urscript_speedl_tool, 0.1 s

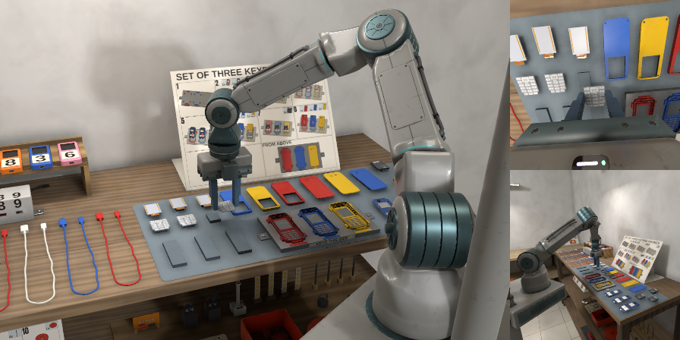R -55 663 1173, 1 100 1, 94 -1 35, 38. Base. Camera 716, 1 44 90, 100 -2 0

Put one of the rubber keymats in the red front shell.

speedl(in_tool([-0.154, 0.139, -0.011, 0.00, 0.00, 0.00]), a=5)
rq_move(171)
set_base([0.000, 0.000, 0.00])
